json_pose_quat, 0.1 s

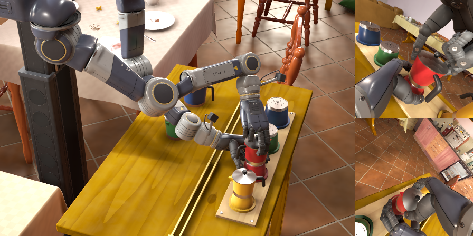R 587 0 127, 0 -1 -100, 54 -84 1, 64, tips 16 6 124, 24 85 125, 7 86 125, -10 43 55, -22 42 51. L 585 1 43, 75 -46 -48, -53 -85 0, 75, tips 15 -2 124, 24 -92 125, 7 -92 125, -10 -41 65, -22 -40 58. Base. Camera 825 -1300 1159, -29 76 -59, 93 36 0
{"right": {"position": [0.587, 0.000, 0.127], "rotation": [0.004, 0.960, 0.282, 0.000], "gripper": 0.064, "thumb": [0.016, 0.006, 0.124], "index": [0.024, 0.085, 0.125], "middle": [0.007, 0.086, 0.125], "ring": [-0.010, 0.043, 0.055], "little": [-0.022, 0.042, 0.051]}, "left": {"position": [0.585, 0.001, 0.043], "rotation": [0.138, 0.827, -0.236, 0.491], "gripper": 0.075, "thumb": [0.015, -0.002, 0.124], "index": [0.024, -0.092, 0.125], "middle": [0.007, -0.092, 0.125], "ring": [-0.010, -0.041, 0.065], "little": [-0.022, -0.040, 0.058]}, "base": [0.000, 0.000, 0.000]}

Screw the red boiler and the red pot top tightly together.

{"right": {"position": [0.587, -0.001, 0.128], "rotation": [0.003, 0.958, 0.286, -0.001], "gripper": 0.049, "thumb": [0.019, 0.051, 0.114], "index": [0.022, 0.060, 0.121], "middle": [0.006, 0.062, 0.119], "ring": [-0.010, 0.044, 0.055]}, "left": {"ring": [-0.010, -0.040, 0.066], "little": [-0.022, -0.040, 0.059]}}
